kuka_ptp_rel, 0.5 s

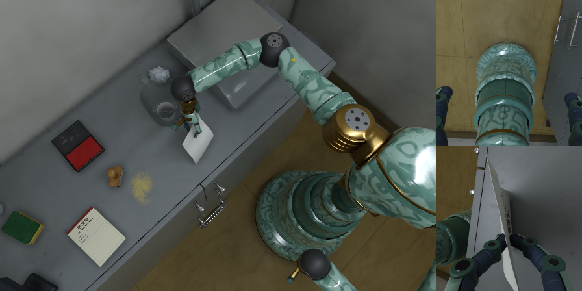R joints 100 103 -101 89 112 -79 61, 273 -467 111, 20 35 -92, 23 -92 -30, 0, tips 0 -5 98, 0 5 98. L joints 70 23 -87 114 -113 93 0, 303 -5 26, 0 0 -100, 0 -100 0, 83, tips 0 50 96, 0 -49 97. Torso joints 396. Camera 447 -188 1015, -21 -22 -95, -72 69 0

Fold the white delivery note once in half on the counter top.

R: PTP_REL {A1 -3.50, A2 6.51, A3 1.37, A4 17.04, A5 -20.56, A6 13.65, A7 9.81}
R: GRIP(0.2)
L: PTP_REL {A1 0.01, A2 -0.04, A3 0.00, A4 -0.08, A5 0.02, A6 -0.01, A7 -0.04}
